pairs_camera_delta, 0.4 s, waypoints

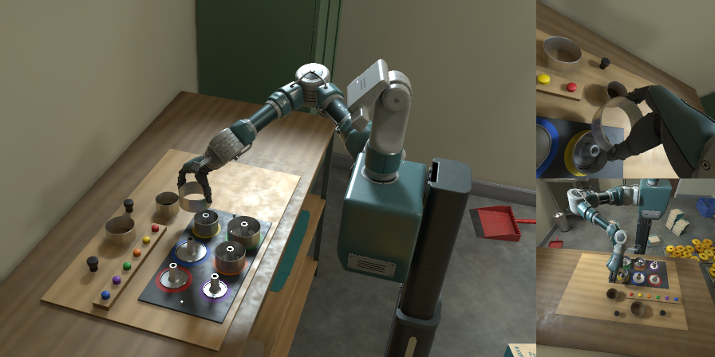R -207 40 1695, -4 81 58, -79 -38 49, 87, tips 14 -3 125, 25 100 125, 6 100 125, -10 42 57, -22 41 51. Base. Camera 1135, 4 -82 -58

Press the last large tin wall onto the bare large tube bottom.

position x=-1 y=+59 z=-82 rotation rx=-0.1 ry=+0.0 rz=-0.1 grip=-15 thumb thumb_x=+4 thumb_y=+66 thumb_z=-11 index index_x=-3 index_y=-39 index_z=+0 middle middle_x=+0 middle_y=-35 middle_z=-5 ring ring_x=+0 ring_y=+0 ring_z=+0 little little_x=+0 little_y=+0 little_z=+0 | base forward=+0 left=+0 turn_left=+0.0
